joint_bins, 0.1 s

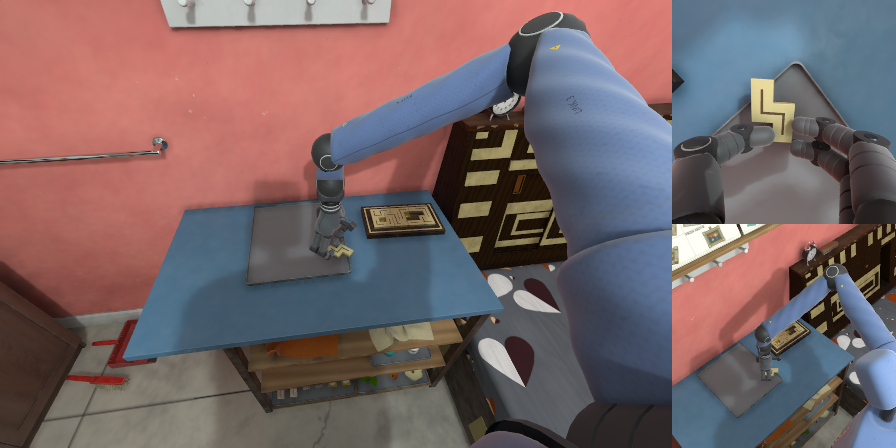R joints 105 28 -126 106 -59 6 33, 733 -138 51, 0 1 -100, -66 75 1, 17, tips 0 -22 159, 15 18 160, -15 18 160. Torso joints 687. Base. Camera 139 -22 728, 71 -16 -68, -22 -98 0

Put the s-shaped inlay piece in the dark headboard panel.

127 136 129 125 125 128 108 4 128 128 128 128 128 128 128 128 128 128 128 128 128
